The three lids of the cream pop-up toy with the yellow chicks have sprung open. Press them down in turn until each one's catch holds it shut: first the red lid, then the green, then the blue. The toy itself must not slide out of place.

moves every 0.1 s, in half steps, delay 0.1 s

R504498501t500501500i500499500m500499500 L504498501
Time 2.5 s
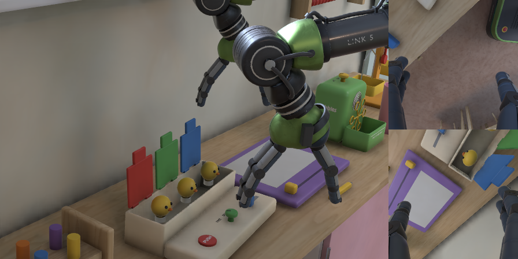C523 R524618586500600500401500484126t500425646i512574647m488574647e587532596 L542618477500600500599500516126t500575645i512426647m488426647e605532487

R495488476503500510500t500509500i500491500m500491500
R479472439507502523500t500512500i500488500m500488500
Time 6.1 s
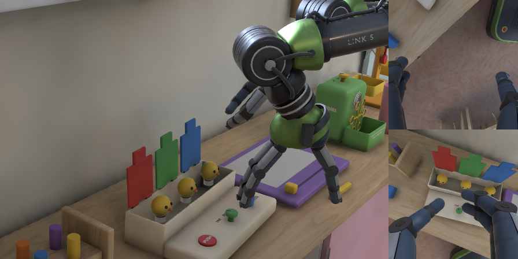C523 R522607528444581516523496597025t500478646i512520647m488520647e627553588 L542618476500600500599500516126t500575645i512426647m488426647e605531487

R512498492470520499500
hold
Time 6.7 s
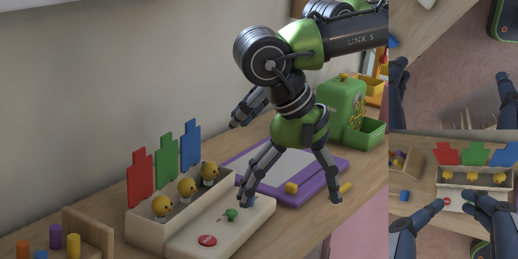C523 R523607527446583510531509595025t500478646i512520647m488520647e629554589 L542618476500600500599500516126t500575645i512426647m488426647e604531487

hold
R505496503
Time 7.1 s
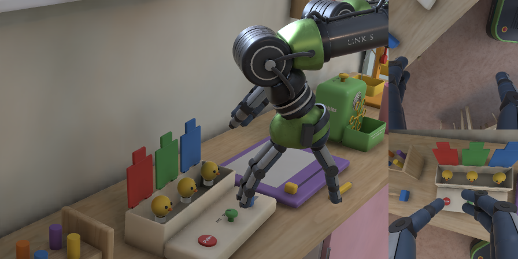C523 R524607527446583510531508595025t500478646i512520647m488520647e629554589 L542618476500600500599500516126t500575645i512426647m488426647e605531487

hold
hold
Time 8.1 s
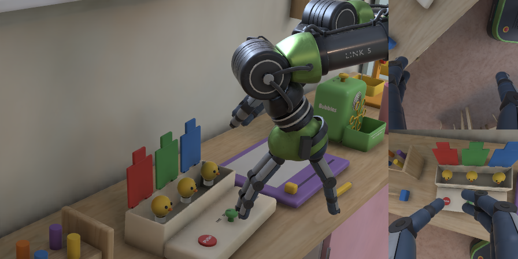C523 R524606527446583510531508595025t500478646i512520647m488520647e629561589 L542625477500600500599500516126t500575645i512426647m488426647e604538487

Re495542497 L502542501e496540499
Re494546495 L502544501e496542499
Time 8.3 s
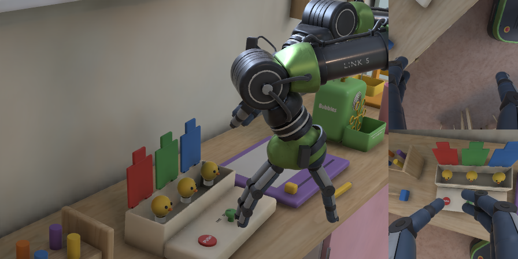C523 R524606527446583510531509595025t500478646i512520647m488520647e629565589 L542629477500600500599500516126t500575645i512426647m488426647e604542487

Re493546496 L502546501e496544499
Re492548494 L502548501e496544499
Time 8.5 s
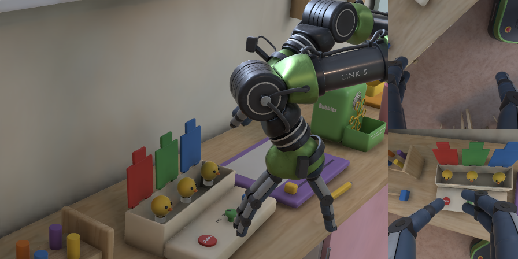C523 R524606527446583510531509595025t500478646i512520647m488520647e629569589 L542633477500600500599500516126t500575645i512426647m488426647e604546487

Re492548494 L502550501e494546500
Re489548493 L502550501e496546499
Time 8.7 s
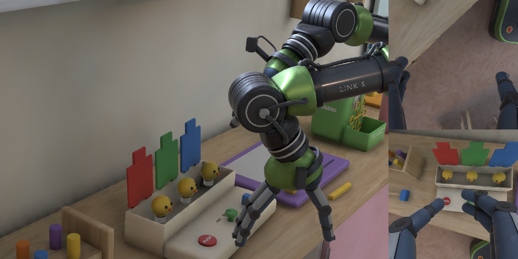C523 R524606527446583510531509595025t500478646i512520647m488520647e629574589 L542638477500600500599500516126t500575645i512426647m488426647e604551487

Re489548493 L502550501e496548499
Re487548491 L504548501e498550499
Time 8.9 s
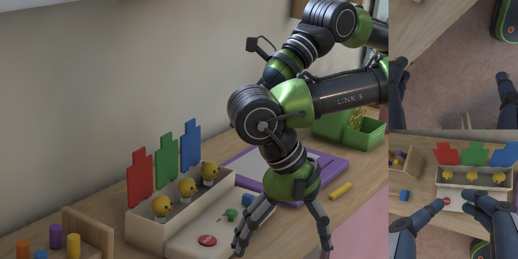C523 R524606527446583510531509595025t500478646i512520647m488520647e628578588 L542643477500600500599500516126t500575645i512426647m488426647e604555487

Re487546491 L504546501e498548499
R501498502e487542491 L502544501e496544499
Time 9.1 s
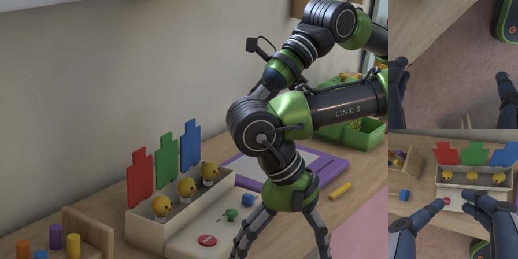C523 R524606527446583510531508595025t500478646i512520647m488520647e627583588 L542647476500600500599500516126t500575645i512426647m488426647e605561487

Re487536491 L502540501e496538499
Re489532493 L502536501e496532499
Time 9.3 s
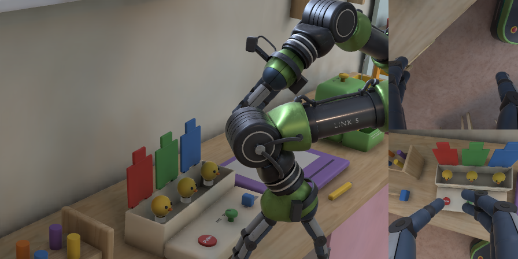C523 R524606527446583510531509595025t500478646i512520647m488520647e626586587 L542651476500600500599500516126t500575645i512426647m488426647e604565487

R502500501e489528493 L503532503e496528499
Re490524495 L502526501e494524500
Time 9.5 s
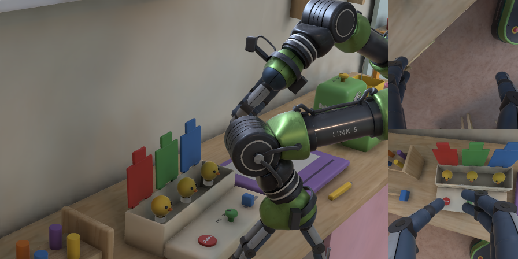C523 R524606527446583510531509595025t500478646i512520647m488520647e626589587 L542655476500600500599500516126t500575645i512426647m488426647e604568487

R502500501 L502520501e496518499
L502514501e496512499
